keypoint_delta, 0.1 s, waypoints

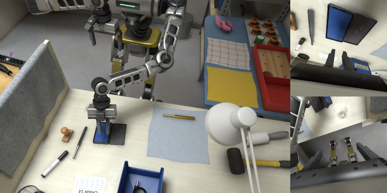R -153 564 715, 0 100 0, -96 0 26, 110. L -162 790 420, 0 89 -46, 100 0 0, 23. Base. Camera 1632, 2 79 61, 100 -2 0

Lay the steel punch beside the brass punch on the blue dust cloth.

R499500499500500500500500500 L498500500504501499495501500 B511500453
